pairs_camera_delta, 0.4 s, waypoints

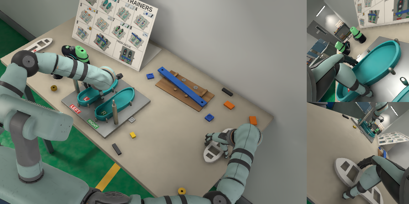R 242 183 1386, -1 64 77, -74 -52 43, 78, tips 13 -6 104, 18 84 105, 3 85 105. L -249 -46 1541, -1 60 80, 72 56 -41, 79, tips 12 6 104, 17 -85 105, 3 -86 105. Base. Camera 1195, 1 -64 -77

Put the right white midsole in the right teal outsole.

R: position x=+0 y=+0 z=+0 grip=+1 thumb thumb_x=+0 thumb_y=+0 thumb_z=+0 middle middle_x=+0 middle_y=+0 middle_z=+0 | L: position x=+0 y=-31 z=-37 grip=-4 thumb thumb_x=+0 thumb_y=-1 thumb_z=+0 index index_x=+0 index_y=+1 index_z=+0 middle middle_x=+0 middle_y=+2 middle_z=+0 | base forward=+0 left=+0 turn_left=+0.0
